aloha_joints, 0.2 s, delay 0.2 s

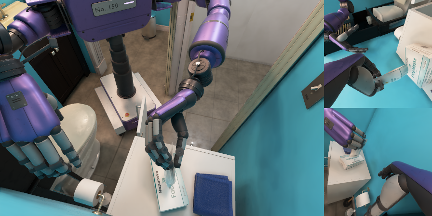R joints 86 54 -46 104 65 -98 38, 804 -462 645, 0 0 -100, 100 0 0, 168, tips 26 -18 216, 37 182 218, 7 183 219, -22 184 213, -49 181 180. L joints 113 8 -114 65 4 11 30, 1051 -188 627, 87 -36 -34, 39 92 0, 9, tips 27 -63 217, 37 -101 219, 7 -97 218, -22 -93 212, -48 -98 191. Torso joints 347. Camera 1173 -318 1186, -47 32 -82, 52 86 3
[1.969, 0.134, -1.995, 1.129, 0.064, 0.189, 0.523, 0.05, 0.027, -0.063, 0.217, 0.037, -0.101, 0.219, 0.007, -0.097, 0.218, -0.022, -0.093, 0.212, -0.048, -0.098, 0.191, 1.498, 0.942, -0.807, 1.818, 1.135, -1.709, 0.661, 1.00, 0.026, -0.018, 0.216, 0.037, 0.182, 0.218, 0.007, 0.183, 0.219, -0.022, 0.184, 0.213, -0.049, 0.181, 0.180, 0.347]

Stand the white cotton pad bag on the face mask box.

[1.898, 0.155, -1.945, 1.147, 0.037, 0.155, 0.459, 0.00, 0.027, -0.075, 0.214, 0.036, -0.092, 0.217, 0.007, -0.096, 0.217, -0.021, -0.091, 0.211, -0.048, -0.098, 0.191, 1.497, 0.943, -0.807, 1.818, 1.136, -1.709, 0.661, 1.00, 0.026, -0.018, 0.216, 0.037, 0.182, 0.218, 0.007, 0.183, 0.219, -0.022, 0.184, 0.213, -0.049, 0.181, 0.180, 0.347]
